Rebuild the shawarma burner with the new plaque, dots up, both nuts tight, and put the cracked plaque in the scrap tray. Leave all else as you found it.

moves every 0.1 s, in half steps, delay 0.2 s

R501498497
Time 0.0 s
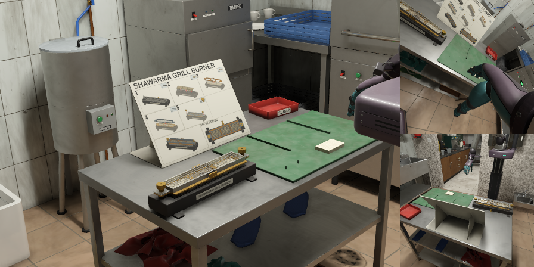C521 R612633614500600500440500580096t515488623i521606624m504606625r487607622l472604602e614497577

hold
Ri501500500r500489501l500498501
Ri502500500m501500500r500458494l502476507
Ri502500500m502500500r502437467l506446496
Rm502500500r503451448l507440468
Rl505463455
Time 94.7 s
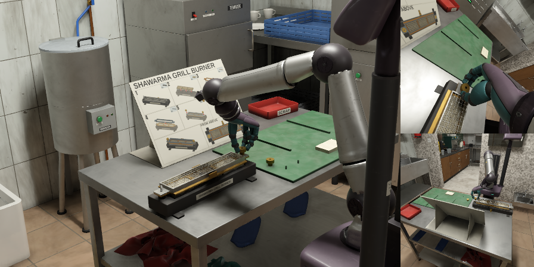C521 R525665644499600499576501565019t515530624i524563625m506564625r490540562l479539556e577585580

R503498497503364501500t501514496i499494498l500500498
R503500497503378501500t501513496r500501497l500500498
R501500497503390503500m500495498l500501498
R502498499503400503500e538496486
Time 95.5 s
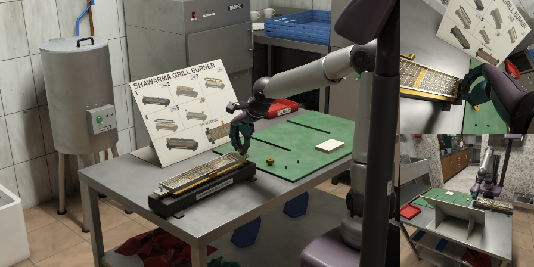C521 R525665644501600499447501585018t515531624i524563625m506565625r490541557l478541552e596578562

R501498502501396504500
R500498500499380504500
R500498500499362504500
R500496500499350503500e572604680
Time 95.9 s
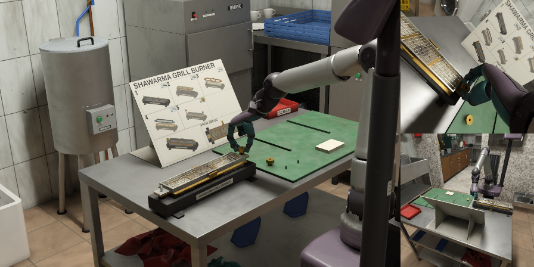C521 R525665644502600500412501548018t515530624i524563625m506564624r490542556l478542551e603580571

R500498500499346503500
R500498500497344503500
R500498500496356501500t501514496i499495499m500497499r500501500
R500500500496390501500
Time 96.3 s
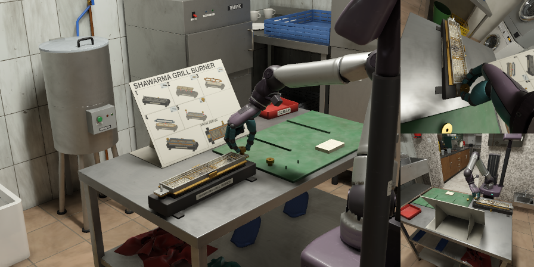C521 R525665644501600501404501473019t515529624i524562624m506563624r490542556l478542551e615592595

R500500500498426501500t500509497i499497499m500498499
R499500498498454501500t499502500i500499500m500499500r500499500
R499500498499468498500t499498500i500501499m500501500
R499500498499480498500t499496500i500503500m500504500
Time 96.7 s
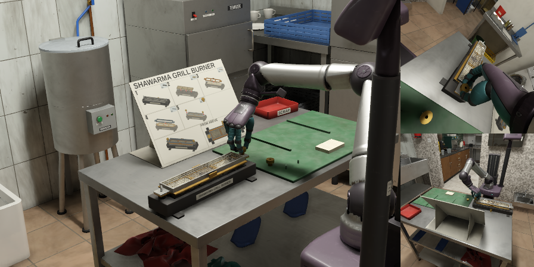C521 R525665644499600500434500425019t516529624i524563625m506564624r490542556l478542551e611606613

Rt499496500i500504500m500505500
Ri500503500m500503500
Ri500502500r500500502l500499501
Ri500502500m500501500l500498504
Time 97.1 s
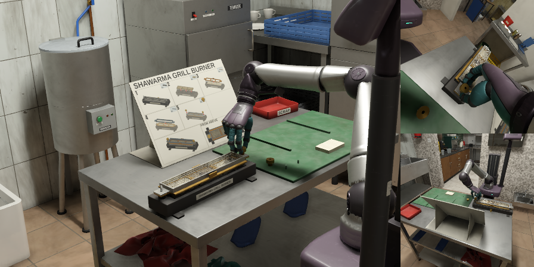C521 R525665644500600500443500418028t515525624i524566625m506568624r490541556l478542551e607609616

Rr500499506l501497504
R502498499500512500500i500502501m500501501r500499504l501499505
R502498499500552500500m500501501
R502498499500592500500i500501500r500500502l500501503
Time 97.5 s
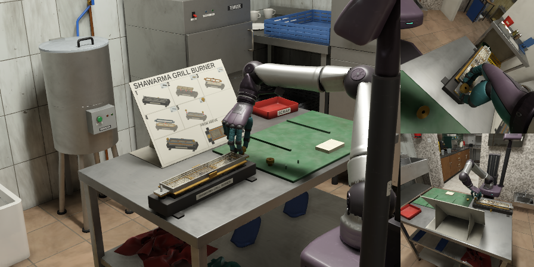C521 R525665644500600500443500418030t515524625i524569625m506569625r490540560l478539555e607609616

R504498499500624500500r500500502l500500502
R503498497500638500500r500500502
R502500499500644500500r500500502
R502500499501646502500r500500502l501500501
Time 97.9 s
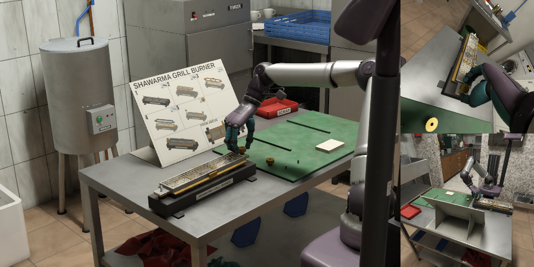C521 R525665644501600500413500451031t515524625i524570625m506570625r490540563l478540559e613602608

R503502501501648502500r500500502
R504502501503644501500
R504500501503628501500
R504496499503612501500
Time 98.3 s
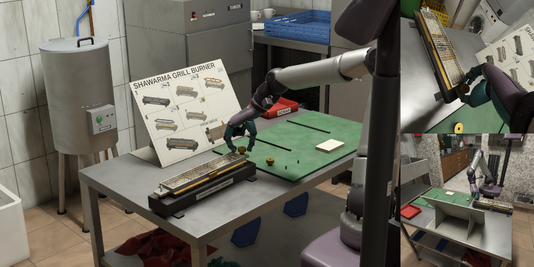C521 R525665644501600499403501525031t515524625i524570625m506570625r490540566l479539560e612586585

R504496499503600503500
R502494499503594501500
R500494500503592501500
R500494500503592501500
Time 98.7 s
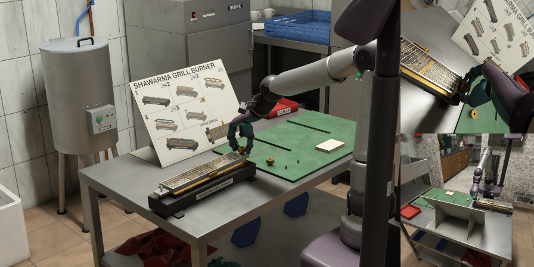C521 R525666644501600498435502576031t515524625i524570625m506570625r490540566l479539560e599579566

R501496502504600501500
R501496502504610499500
R501496504504622499500
R501496504504634499500e436522574
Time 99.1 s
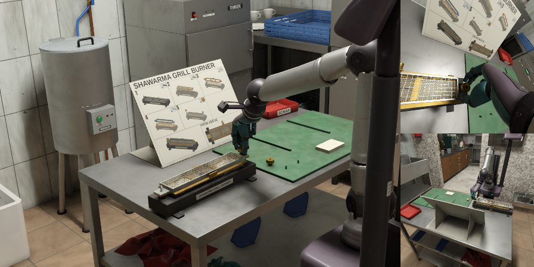C521 R525665644500600498479502598031t515524625i524570625m506570625r490540566l479539560e594578562

R501496502504640499500
R502498499501644497500
R502498499499646498500t500506500i500496500m500495500
R501500497499646496500
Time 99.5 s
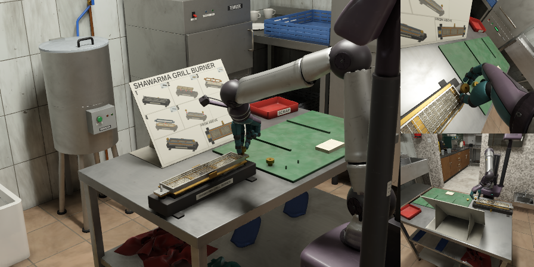C521 R525665645498600500547501588031t515524625i524570625m506570625r490540566l479539560e586581571

R501500497499624496500t500506500i500496500m500494500
R501500496499582496500t500500499i500496500m500494500
Ri500496500m500499499
Rt500499500i500496500
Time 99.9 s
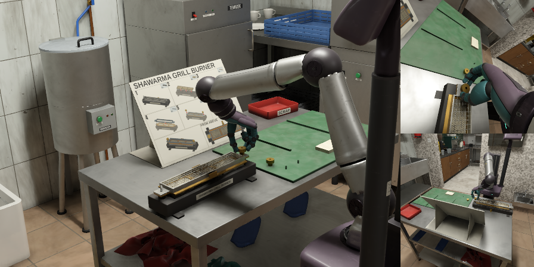C521 R525665645499600501594501535022t515528625i524565625m507565626r490540566l479539560e572588583

R501500497498480501500i499500500m500497499e513494500
R502500499498432501500t501506499i499498499m500494499r500500499l500500499
R502500499498390501500t501511497i499495498m499492498r500500497l500500497
R502498499500362500500t501514496i499493498m499491497
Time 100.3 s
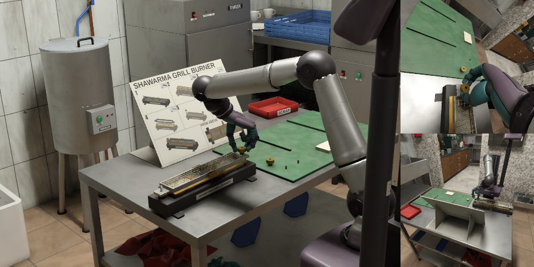C521 R525665644500600500596500529022t515527624i524564626m507564626r490540566l479539560e569590586

R501498497502350499500r500500497l501500497
R501498497503344501500r500500497
R501498497503350501500l501501498
R501498497503364501500r500500497l500500498
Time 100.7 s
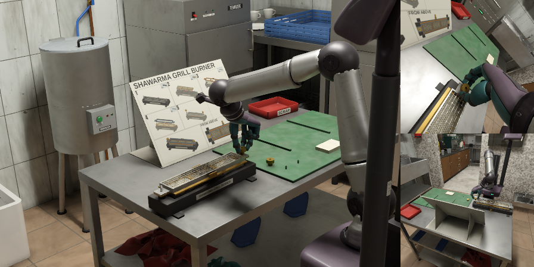C521 R525665645500600499555501584018t515529624i523562625m506562625r490540562l479540556e580583576

R501500496503376501500
R501500497503388501500r500501497l500500498
R501498497501398502500e540496488
R502500499501404502500
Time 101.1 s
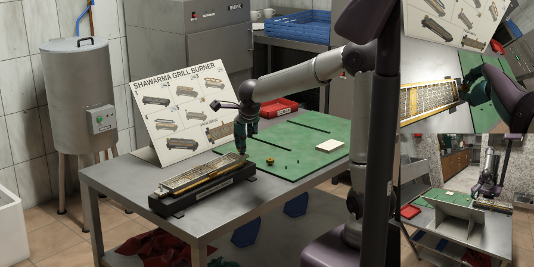C521 R525665644500600499484501599018t515530624i523563625m505562625r490540559l479540554e592578564

R502500499501406502500t500512497i499493498r500501498l500501498e548506534
R502500499501404502500
R502500499499400503500
R502498499499392503500r499502499l500501499
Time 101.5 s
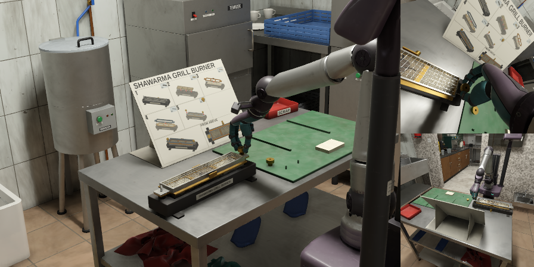C521 R525665644501600499442501582018t515530624i523563625m505562625r490541557l479540552e598578564

R502498499498376505500
R502498499498362505500
R502498499497350503500
R502498499497346503500
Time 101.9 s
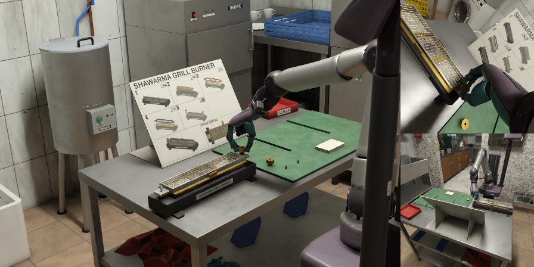C521 R525665644502600501405502530018t515529624i523562625m505562625r490543555l478542550e608582577

R502498499496344501500t499514496i499495498
R502500499496358501500
R502500499496392501500
R502500499496430501500t499508498i500497500m500496499
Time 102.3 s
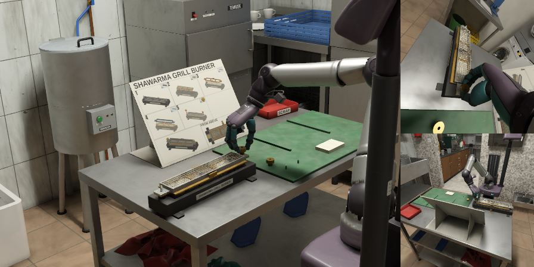C521 R525665644500600501412501452018t515528624i523562625m506561625r490543555l478542550e616599603

R502500499497456499500t500501500i500499500m500499500
R502500499497470499500t500498500i500501500m500502500
Rt500496500i500503500m500504500
R502500499t499495500i500506500m500508500r500499501l500499501
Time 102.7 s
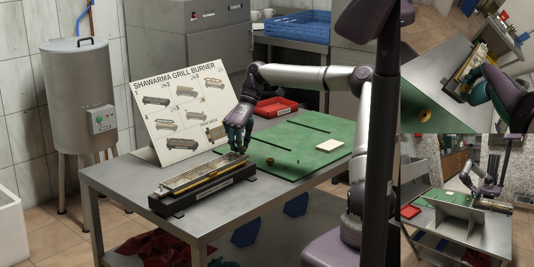C521 R525665644499600500438500421020t516528625i524563625m506562626r490543555l478542550e610609615

Ri500506500m500507500r500499502l501497503
Rt500499500i500504500r500499505l500499504
Rm501501500r500499504l501499503
Rr500499506l501499505
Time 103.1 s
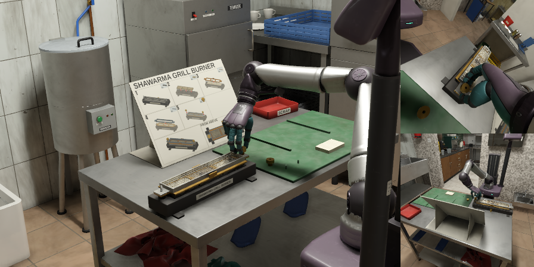C521 R525665644500600500443500418032t515523625i524569625m506570626r490542557l478540552e608610617

R501498497500516500500l501499504
R499498498500554500500r500499505l500500504
R501498497500596500500r500500502
R501498497500626500500r500500502
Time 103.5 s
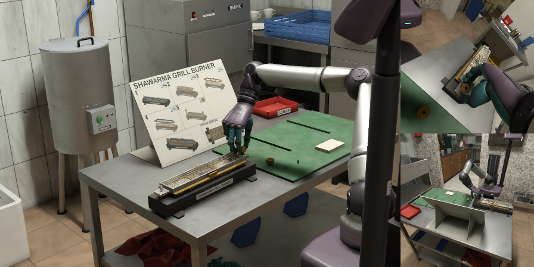C521 R525665644500600500440500420032t515523624i524570625m507570626r490541564l479539558e608610617

R502498499500640500500
R502500499500644500500
R502500499501646502500
R503502501503646501500
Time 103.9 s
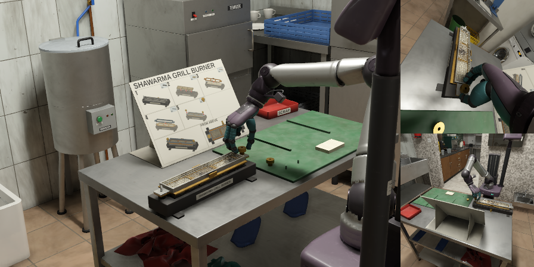C521 R525665644501600500405501470032t515523624i524570625m507570626r490541566l478539559e616599604

R504500501503642501500
R504498501503626501500
R504496499503610501500
R502496499503598501500
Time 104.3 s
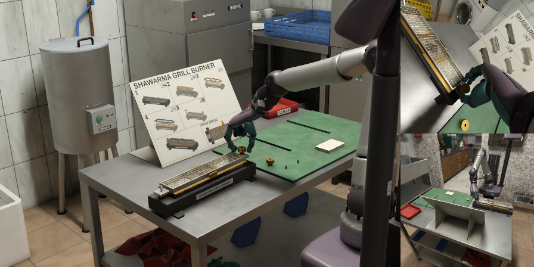C521 R525665644501600499410502544032t515523624i524569625m507570626r490541566l478539560e609583579

R500494500503594501500
R500494500503592501500
R502494499503592501500
R503496501504600501500
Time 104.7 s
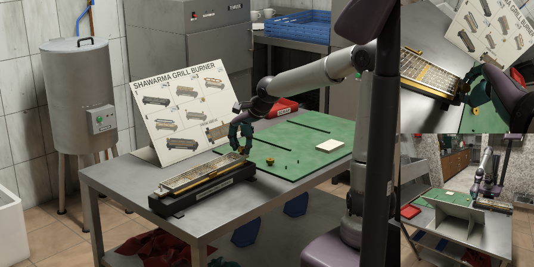C521 R525665644501600498446502584032t515523624i524570625m507570626r490541566l478539560e598578564

R501496502504612499500
R501496504504624499500e449516559
R501496504504634499500
R501496502504642499500
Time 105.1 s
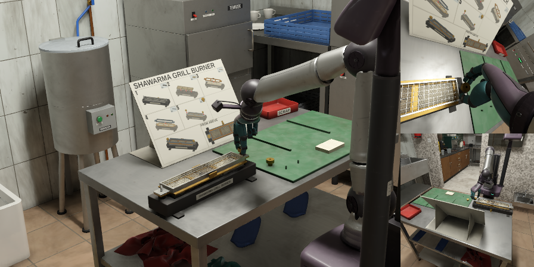C521 R525665644500600498496502600032t515523624i524570625m507570626r490541566l478539559e593578564

R502498499501646497500t500501500m500498500
R501498497499646498500t500505500i500496500m500494500
R501500497499646496500
R501500497499618496500t500505500i500496500m500494500e426554572
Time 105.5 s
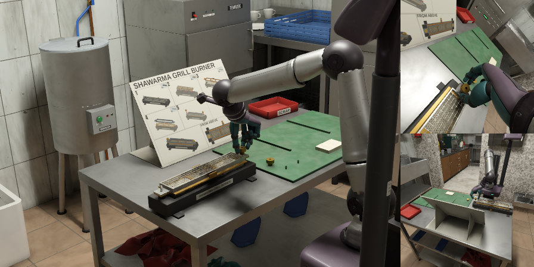C521 R525665645498600500565501576031t515524624i524570625m507569626r490541566l478539560e582582575

R501500496499578496500t500505500i500496500m500494500
Rt500499500i500496500m500499499
Ri500496500
R502500499498476501500t500504499i500499500m500495498
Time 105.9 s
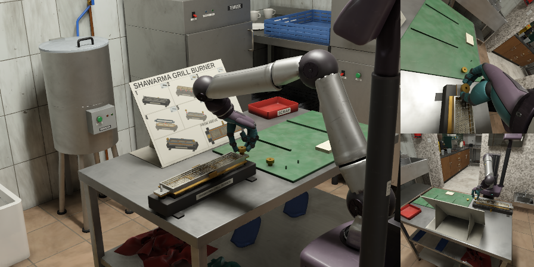C521 R525665645500600501596500527021t515529625i524564625m507565627r490541566l478539560e570590586

R502500499498428501500t501510498i499497499m499492498r500500498l501500499
R502500499498384501500t501513497i499496499m499491498r500500497l501500497
R502500499500358500500t501513497i499494498m500491497r500500497
R501500497502348499500t500514496m500492497r500500497l501500497
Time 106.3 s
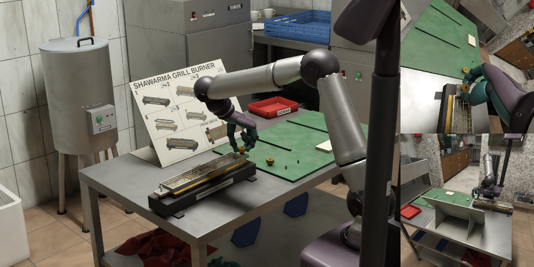C521 R525665644500600500591501542019t516529624i524564625m506563626r490541565l479539559e571589585

R501500497503346501500t500515496i499494498m500491497r500500497
R501500497503352501500r500500497l501500498
R501498497503364501500r500500497l500500498
R501500497503378501500l500500498
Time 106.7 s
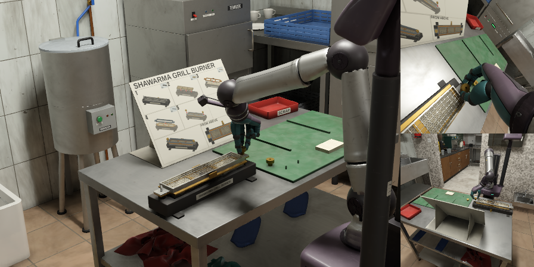C521 R525665644500600499534501594018t515529625i523562625m506562626r490540561l479539555e584581573

R501500497503390501500r500501497l500500498
R501500497503400501500e536496487
R502500499501406502500
R502500499501408502500m500491496r500501498l500501499
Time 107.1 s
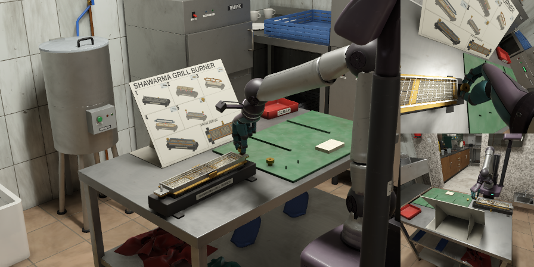C521 R525665644501600499469501595018t516530624i524563625m506563626r490541558l479539553e594578563

R500500500501406502500
R500500500501404502500
R500500500499396503500t499514495r499502499l500501499e577532600
R500500500497380503500
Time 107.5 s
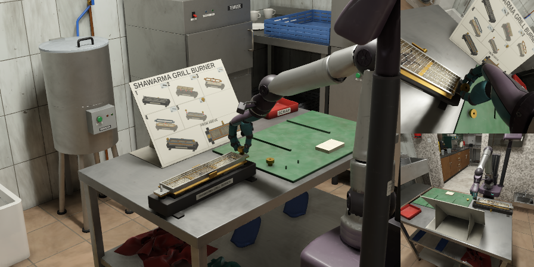C521 R525665644502600500428501569018t516530625i523563625m506563626r490542556l479540551e599578565

R500498500497364503500
R500498500498352505500
R502498499498346505500i500496499l500501500
R502498499497344503500
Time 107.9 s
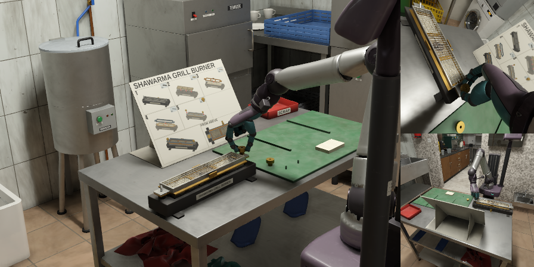C521 R525665644502600501401502513018t515529624i523562625m506562625r490543556l478541551e610584582

R503498501496354501500
R500500500496388501500
R500500500496426499500t500510497i499498499m500495498
R502500499497454499500t499502500i500499500m500499500
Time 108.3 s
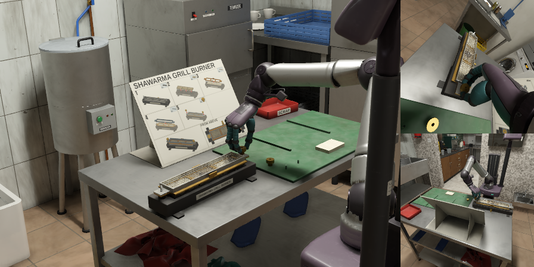C521 R525665644500600501421501438018t515529624i524562625m507562625r490544556l478542551e614601607

R501500497497468499500t499498500i500501500m500501500
Rt499496500i500503500m500503500
Rt499495500i500505500m500507500r500499501l500499501
Rt499495500i500505500m500508500r500498504l501498503
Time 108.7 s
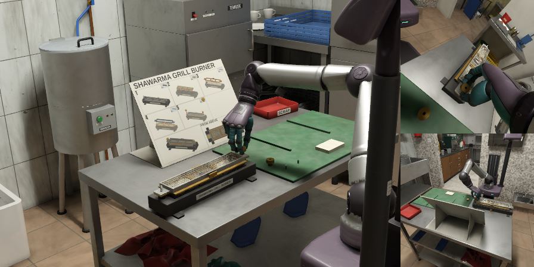C521 R525665644499600500441500419022t516527624i524564625m507563626r490544556l478542551e609608615

R502498499t500499500i500504500m500504500r500498506l501498505
Rr500499503l501499503
Rr501498504l501499505
R499498498500512500500r500498504
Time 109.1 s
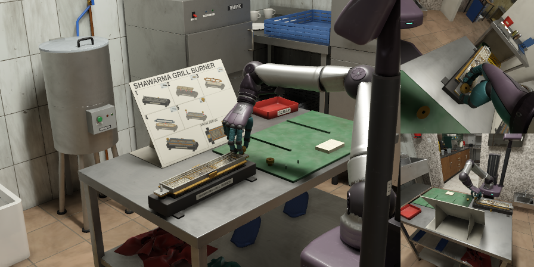C521 R525665644500600500443499418032t515523624i524569625m507571626r490541560l478540555e607609616

R499498498500552500500l500500504
R501498497502592499500r500500502
R504498499502624499500l500500501
R504498499500638500500r500501501
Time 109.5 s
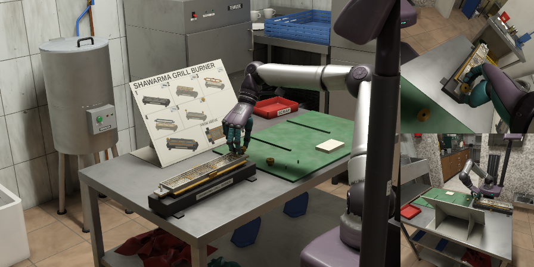C521 R524665644500600500434500425031t515524624i524570625m507570625r490539565l478539559e608608615

R502500499500644500500
R502500499501646502500
R502502499501648502500
R503502501501642502500
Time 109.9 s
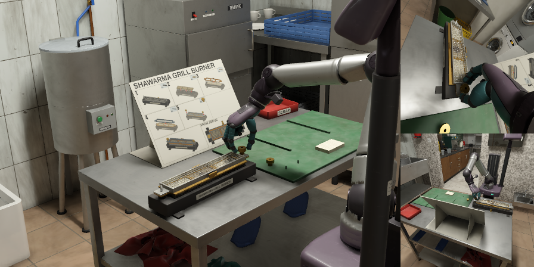C521 R525665644501600500401501486031t515524624i524570625m507570625r490540566l478539560e615594597

R504500501503628501500
R504496501503612501500
R504496501503600501500i499501501
R502496499503594501500
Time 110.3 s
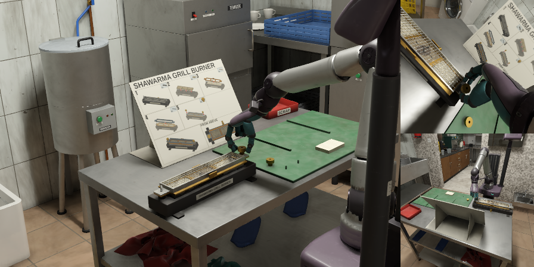C521 R525665644501600499417502556031t515524624i524569625m507570625r490540566l478539560e605581573

R500494500503592501500
R500494500503592501500
R501494502504600501500
R501496502504610499500
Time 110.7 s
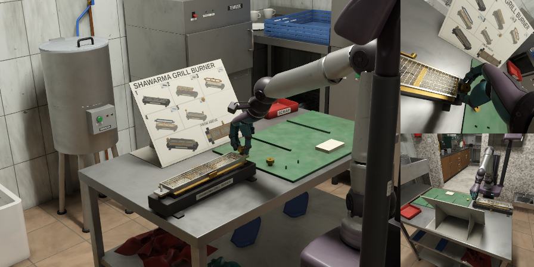C521 R525665644500600498450502586031t515524624i523570626m507570625r490540566l478539560e596578563

R501496502504622499500e450514556
R501496502504634499500
R501496502504640499500
R503498501501644497500
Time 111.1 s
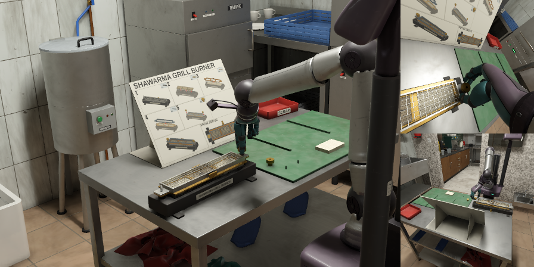C521 R525665644499600498511502599031t515524624i523570626m507570625r490540566l478539560e591579565

R502500499501646497500t500505500i500494500m500495500
R501500497499646496500
R501500496499624496500i500494500m500494500
R502500495497582497500t500501500i500494500m500494500e452540549
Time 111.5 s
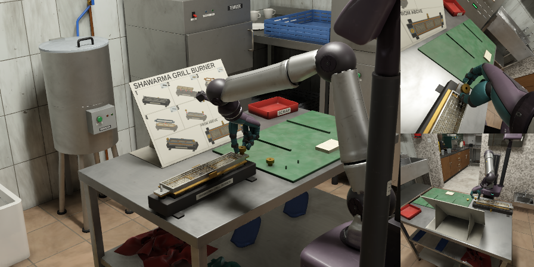C521 R525665645498600500577501564026t515526624i523567626m507568626r490540566l478539560e579584578

Rt500499500i500494500m500499500
Rt500503500i500497499m499497499
R501500497500482500500t501509498i499496498m499496498r500500498l501500498
R499500498500438500500t501514496i499493497m500493497r500500497l501500497
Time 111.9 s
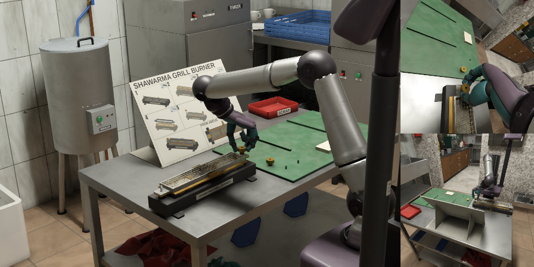C521 R525665645500600500597500525021t515527624i524562627m507565626r490540566l478539560e569590586

R501498497500396500500t501513496i499492497m500493497r500500497
R501498497500370500500r500500497l501500497
R501498497500358500500t500510497r500500497
R501498497500354500500t500512497r500500497l500500498
